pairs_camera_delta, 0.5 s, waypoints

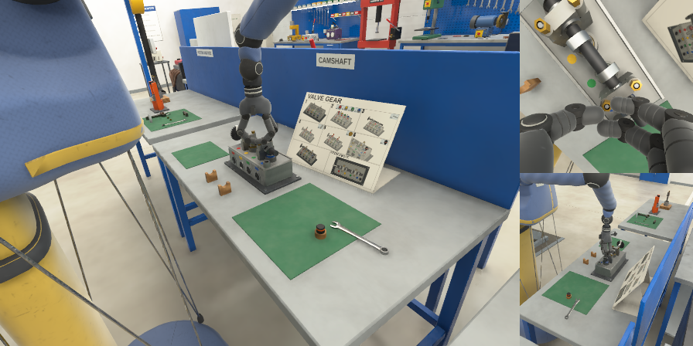R -4 -108 1023, 10 88 47, 98 -1 -18, 0, tips 0 -14 159, 15 14 161, -15 -1 153. Camera 539, -10 -88 -47

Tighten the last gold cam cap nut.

position x=-5 y=-2 z=+4 rotation rx=+5.4 ry=+49.6 rz=+26.6 thumb thumb_x=+0 thumb_y=+22 thumb_z=-15 index index_x=+0 index_y=-22 index_z=-12 middle middle_x=+0 middle_y=-6 middle_z=-3
